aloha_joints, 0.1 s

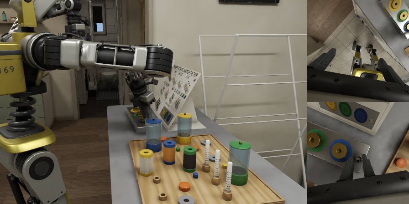R joints 84 55 -103 120 -122 69 70, 433 -203 79, 35 1 -94, 5 -100 1, 22. L joints 134 50 -100 118 127 -99 68, 320 180 361, 0 0 -100, 0 -100 0, 110. Torso joints 478. Base. Camera -294 -958 414, 69 68 -25, 70 -71 0
[2.346, 0.868, -1.741, 2.053, 2.209, -1.721, 1.191, 1.00, 1.464, 0.958, -1.801, 2.098, -2.133, 1.198, 1.228, 0.20, 0.478, 0.000, 0.000, 0.000]

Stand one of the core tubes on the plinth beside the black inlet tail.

[2.346, 0.868, -1.741, 2.053, 2.209, -1.721, 1.192, 1.00, 1.502, 0.979, -1.775, 2.124, -2.081, 1.233, 1.206, 0.20, 0.478, 0.000, 0.000, 0.000]
